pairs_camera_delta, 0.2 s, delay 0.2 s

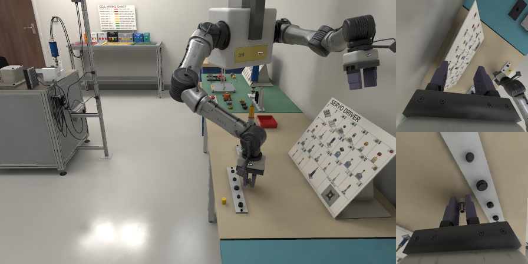R 187 179 1037, 0 91 42, -95 -13 28, 16. L 523 -151 904, 15 98 10, -92 18 -35, 55. Base. Camera 633, 0 -91 -42

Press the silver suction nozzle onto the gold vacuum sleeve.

R: position x=+8 y=-94 z=+7 rotation rx=+0.1 ry=-10.5 rz=-5.0 grip=-16 | L: position x=+0 y=+0 z=-1 | base forward=+0 left=+0 turn_left=+0.0
